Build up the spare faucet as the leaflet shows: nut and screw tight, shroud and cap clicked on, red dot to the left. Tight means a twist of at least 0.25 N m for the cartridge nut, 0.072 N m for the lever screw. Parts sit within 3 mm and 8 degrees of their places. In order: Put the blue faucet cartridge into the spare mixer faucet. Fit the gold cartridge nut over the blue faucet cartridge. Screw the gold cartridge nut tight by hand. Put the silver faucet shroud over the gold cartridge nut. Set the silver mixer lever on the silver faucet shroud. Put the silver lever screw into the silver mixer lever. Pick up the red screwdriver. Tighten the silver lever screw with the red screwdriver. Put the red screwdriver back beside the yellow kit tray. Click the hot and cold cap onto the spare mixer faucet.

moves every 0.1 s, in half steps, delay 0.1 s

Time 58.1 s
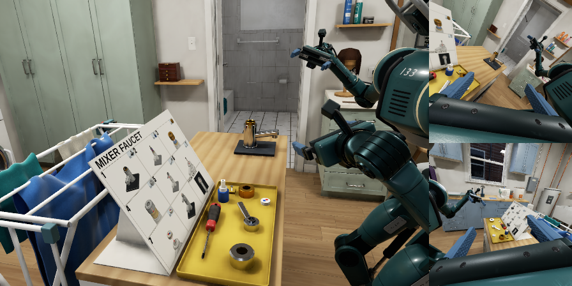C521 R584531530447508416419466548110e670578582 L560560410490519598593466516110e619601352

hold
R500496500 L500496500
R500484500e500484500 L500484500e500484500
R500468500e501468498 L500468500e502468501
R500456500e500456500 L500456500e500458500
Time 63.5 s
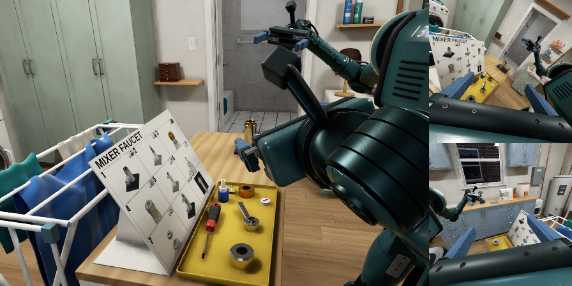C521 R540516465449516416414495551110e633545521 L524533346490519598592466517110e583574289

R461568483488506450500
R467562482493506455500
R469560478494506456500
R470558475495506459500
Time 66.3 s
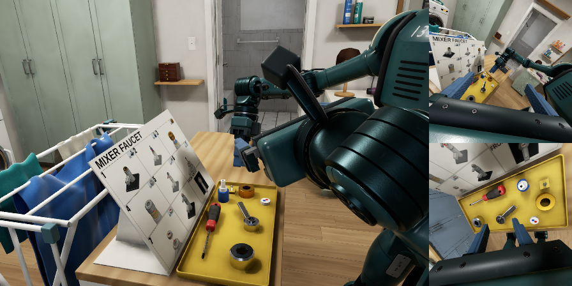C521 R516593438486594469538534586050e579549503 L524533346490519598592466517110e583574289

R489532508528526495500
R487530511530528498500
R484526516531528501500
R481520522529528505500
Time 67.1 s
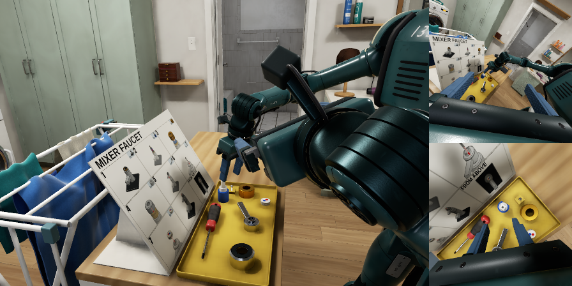C521 R508602446478595520572502569050e568549492 L524533346490519598592466517110e583574289

R486502517520518513500
R492500511513510509500
R494500506507506504500
hold
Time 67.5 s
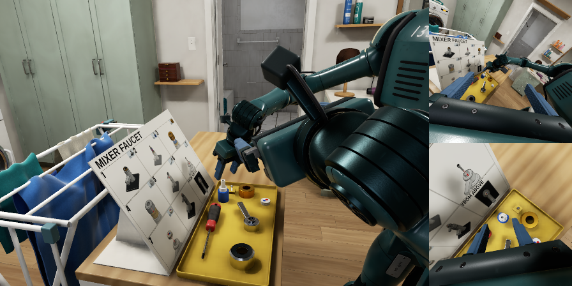C521 R506603449474591533579500562050e566549489 L524533346490519598592466517110e583574289

hold
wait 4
R496528511
R493554521500502500500
R494558519
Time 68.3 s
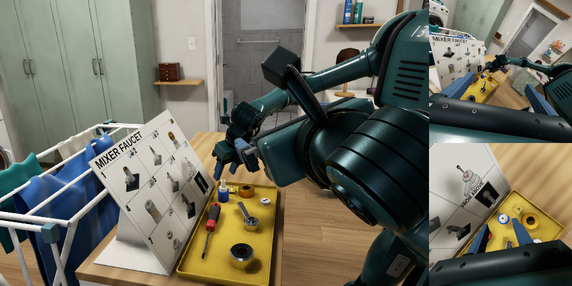C521 R505609452475591533579500561050e567551489 L524533346490519598592466517110e583574289

R495548513
R498540508
R497530505
R499516502
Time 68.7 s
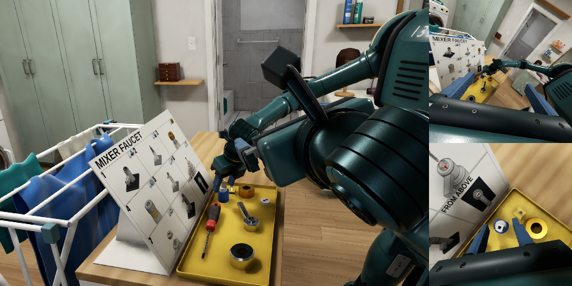C521 R504617454474591533579500561050e569554488 L524533346490519598592466517110e583574289

R500504500500502500500
hold
hold
R500500500500500500460
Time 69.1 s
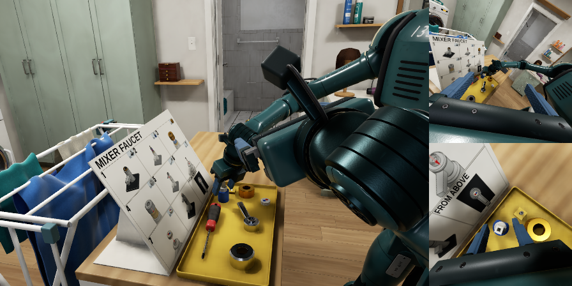C521 R504618454475591534580500560050e569554488 L524533346490519598592466517110e583574289

R500500500500500500460
R500500500500500500460
R500500500500500500462
hold
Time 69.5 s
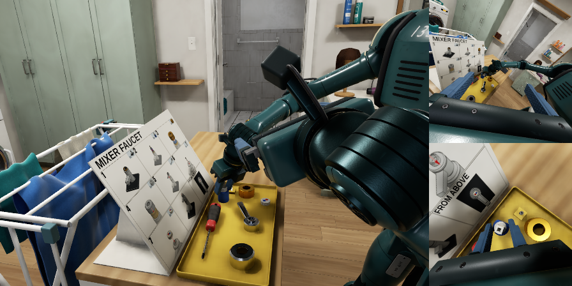C521 R504618454475591534580500560033e569554488 L524533346490519598592466517110e583574289

hold
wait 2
R502474505
R507448517500496500500
R515442547500484500500
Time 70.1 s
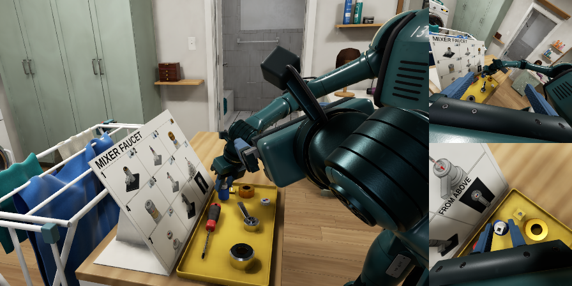C521 R505613455474591533579500562033e569552491 L524533346490519598592466517110e583574289

R524448577500472500500
R531452594500468500500
R534456601500466500500
R535456603500466500500
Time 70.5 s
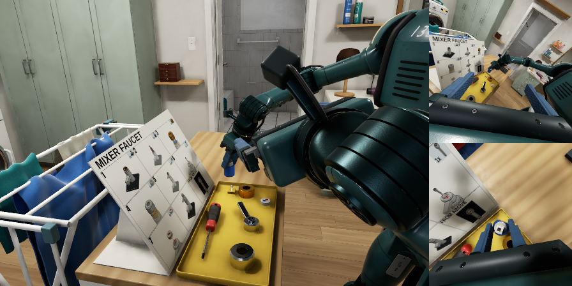C521 R512602475467591526562500578033e584543510 L524533346490519598592466517110e583574289

R536458601500466500500
R538464602500468500500
R537468604500470500500
R538470607501470498500
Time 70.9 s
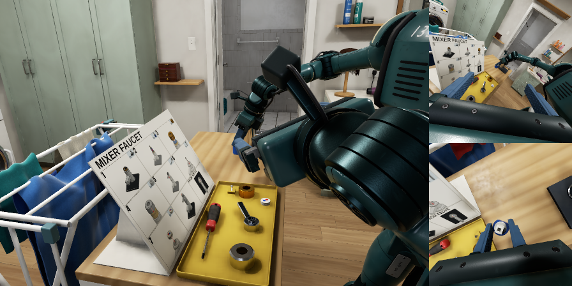C521 R520593498461590517541500591033e606533523 L524533346490519598592466517110e583575289

R538474607501470498500
R538478605498468499500
R540482606498462499500
R540484606500460500500
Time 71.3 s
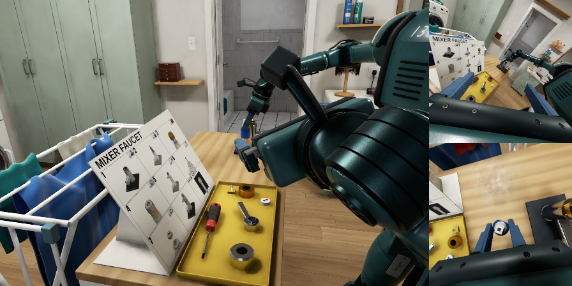C521 R529588521459591506517501599033e624524527 L524533346490519598592466517110e583574289

R540486606500460500500
R541488604500460500500
R541490604500462500500
R537492595500466500500
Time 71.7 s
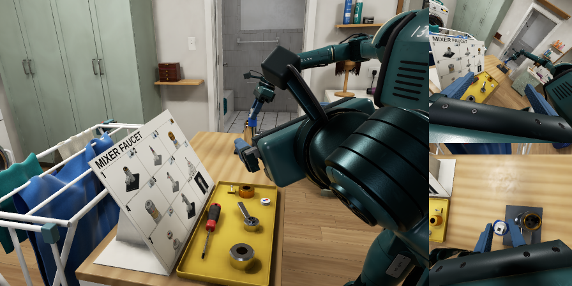C521 R539585545458591494488501599033e631521527 L524533346490519598592466517110e583574289

R532494583502470501500
R524498561502478501500
R516498538500486500500
R507500520500492500500
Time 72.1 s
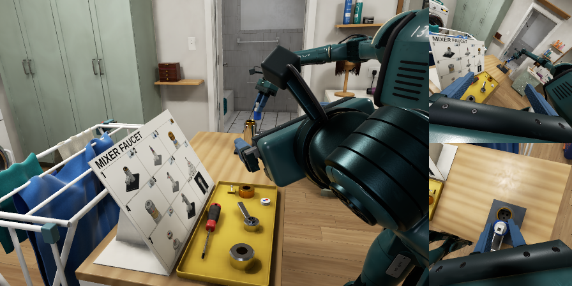C521 R545584560460591487470500596033e628523527 L524533346490519598592466517110e583574289

R502500508
hold
hold
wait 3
R481500497500498500500
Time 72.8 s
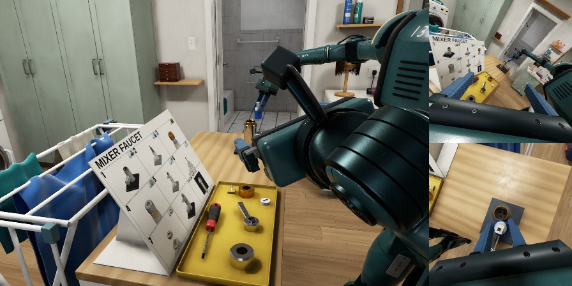C521 R545584561460591487470500595033e628523527 L524533346490519598592466517110e583574289

R464502492e468502501
R462508491e466504500
R470510493
R486508497
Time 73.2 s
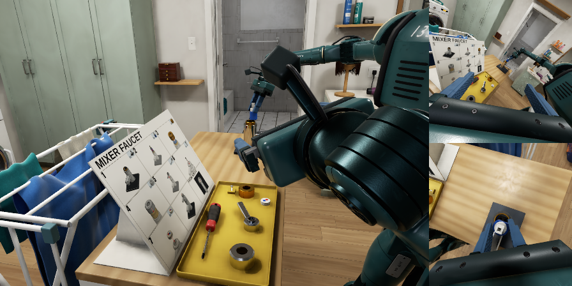C521 R538585559460591487469500595033e621524527 L524533346490519598592466517110e583574289

R496502498
hold
R500500500
hold
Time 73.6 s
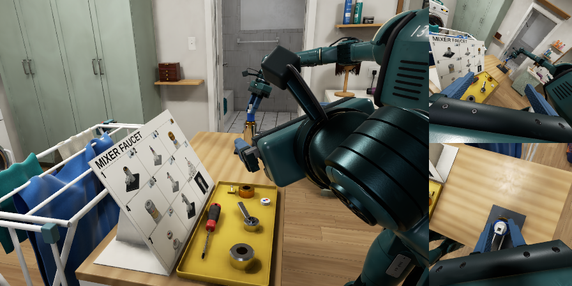C521 R537586559460591487469500595033e621524527 L524533346490519598592466517110e583574289

R500504500
R500508500
R500512500
R500512500
R500510500
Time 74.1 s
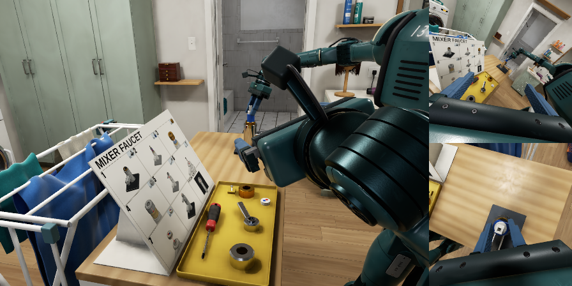C521 R537588559460591487469500595033e620525527 L524533346490519598592466517110e583574289

R500510500
R500510500
R500510500
R501510498
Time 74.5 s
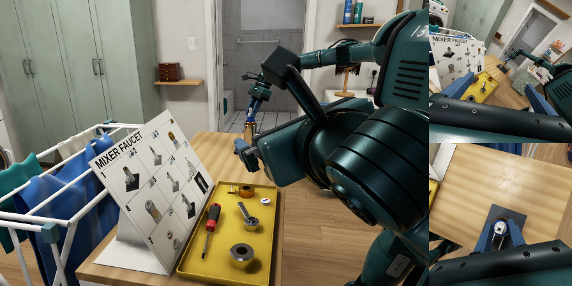C521 R537590559460591487469500595033e620526526 L524533346490519598592466517110e583574289

R501510498
R500510500
R500510500
R500510500
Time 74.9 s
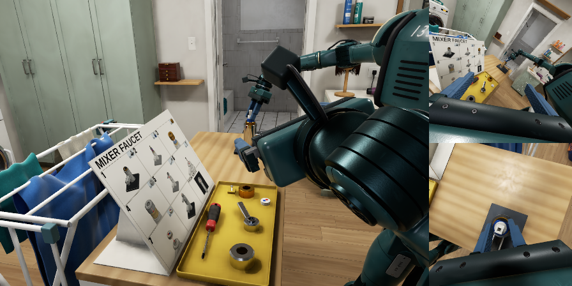C521 R537592559460591487469500595033e620527526 L524533346490519598592466517110e583574289

R500514500
R500518500
R499502502
hold
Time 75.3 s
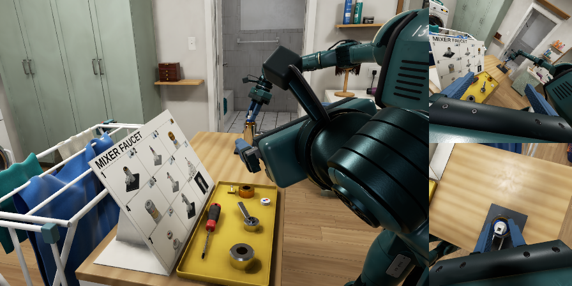C521 R537592559459590487469499595033e620527526 L524533345490519598593466517110e583574289

hold
hold
hold
hold
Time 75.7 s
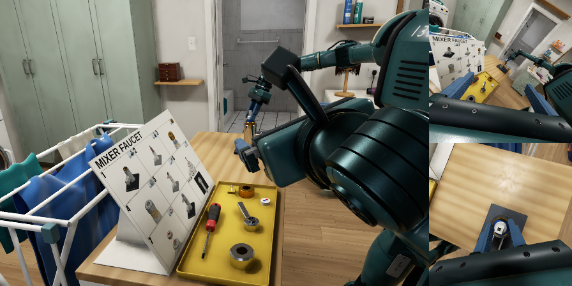C521 R536592559459591487469500595033e619527526 L524533346490519598592466517110e583574289

R501502498500500500517
hold
R503502499499498497500
hold
R499500502500500500500
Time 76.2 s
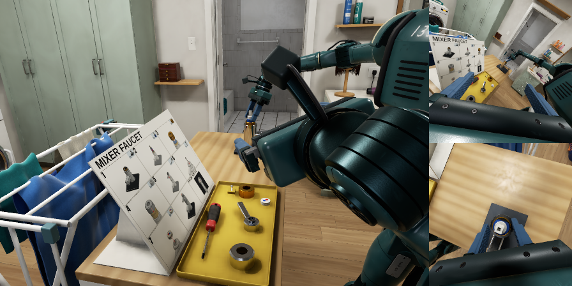C521 R537593559460591487468500595050e619527526 L524533346490519598592466517110e583574289

hold
hold
R506474501
R512448502
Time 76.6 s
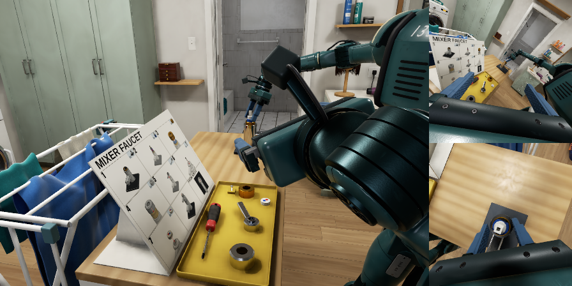C521 R537591559460591487468500595050e620526526 L524533346490519598592466517110e583574289

R515434501
R513438493500496500503
R502460458505478498500
R492488418512458495507
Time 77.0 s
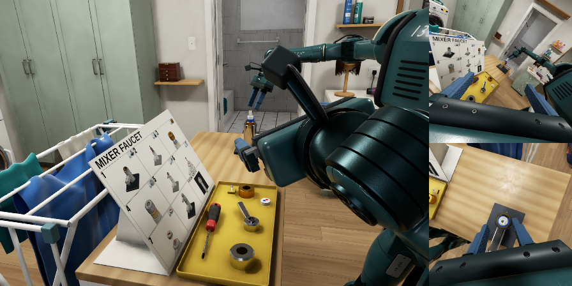C521 R540578555462591486462498592053e625522527 L524533346490519598592466517110e583574289

R486502392515448494500
R483510384515446494503
R483518381512446495500
R483522381512448495503
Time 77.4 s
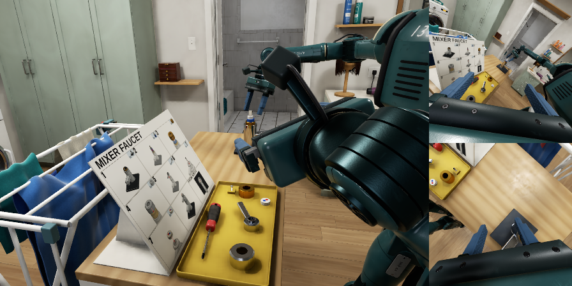C521 R536581530472594482428492569060e624523527 L524533346490519598592466517110e583574289

R482528386512454495500
R482534386512456495500e453514495
R483540388512450495500
R481542392514442496500
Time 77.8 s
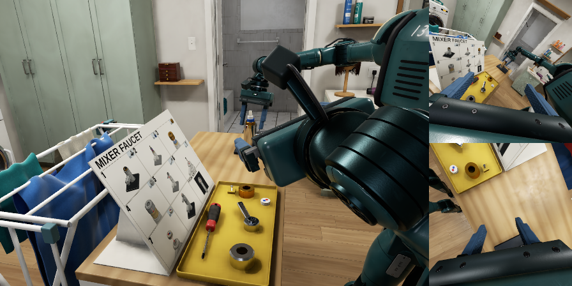C521 R531588504483597483408490537063e614526526 L524533346490519598593466517110e583574289

R485548394515438494500
R485548394515434492500
R484550396517436493500
R483552397516440495500
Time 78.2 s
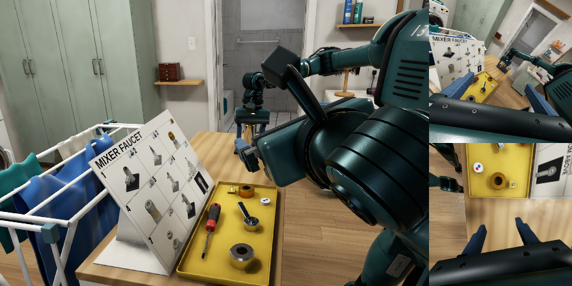C521 R527601478496600492402494481063e596534519 L524533346490519598592466517110e583574289

R484550405514446496500e418526451
R486544417512452495500
R490532440508466498500
R495522463505480498500
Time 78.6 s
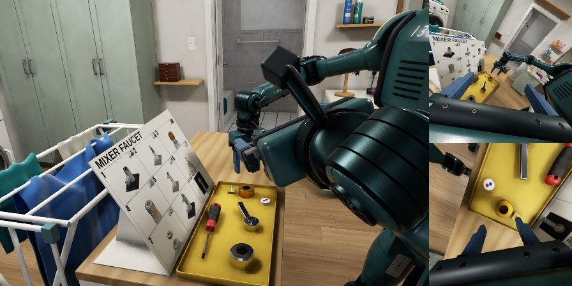C521 R524609463500600499412500452063e581539509 L524533346490519598592466517110e583574289

R497512480503490499500
R498504492500496500500
hold
hold
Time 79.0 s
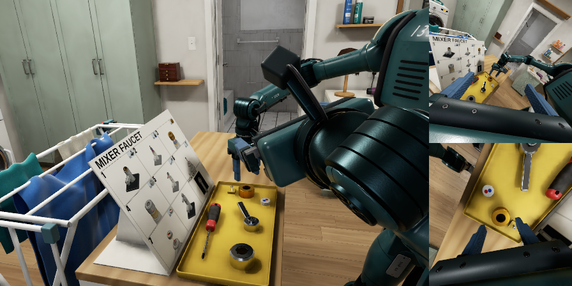C521 R524610460501600500415500448063e578540507 L524533346490519598592466517110e583574289

hold
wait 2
R500526500
R500550500
R499554502
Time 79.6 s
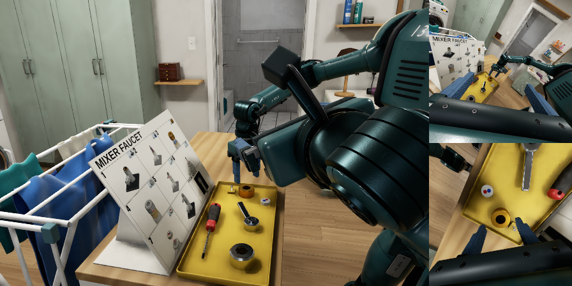C521 R524616460501600500415501448063e578542506 L524533346490519598592466517110e583574289

R499546502501500503500
R500538500
R500528500
R500516500
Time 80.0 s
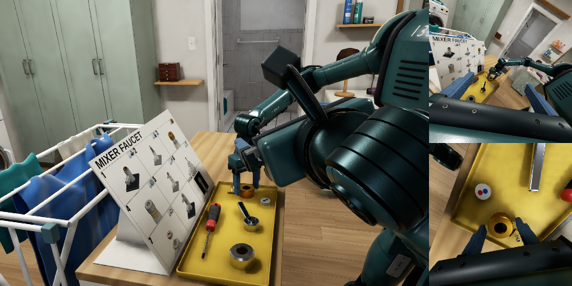C521 R524625460500600500415500448063e578546504 L524533346490519598592466517110e583574289

hold
hold
hold
R499500502500500500460
R499500502500500500460
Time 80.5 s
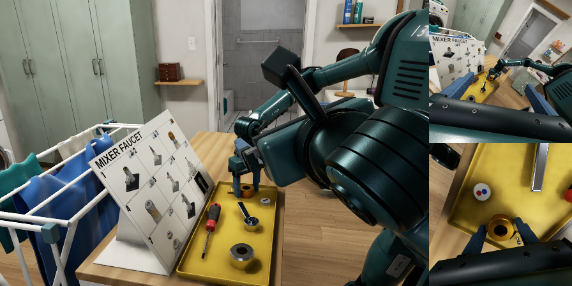C521 R524625460500600500415500448053e579546504 L524533346490519598592466517110e583574289

R500500500500500500460
R500498500500500500460
R500498500500500500490
R500500500500500500490
R500500500500500500490
